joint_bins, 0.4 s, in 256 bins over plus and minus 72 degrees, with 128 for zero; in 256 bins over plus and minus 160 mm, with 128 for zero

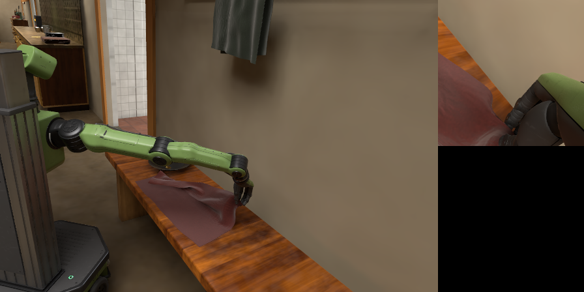R joints -60 91 13 68 112, 206 -800 108, -7 9 -99, 92 -37 -9, 0, tips 17 39 124, 21 54 126, 3 53 125, -13 48 122. Torso joints 265. Camera -913 -887 796, 92 15 -37, 19 -98 7

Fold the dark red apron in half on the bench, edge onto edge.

128 128 128 128 128 1 128 128 128 128 128 128 128 128 128 128 128 128 158
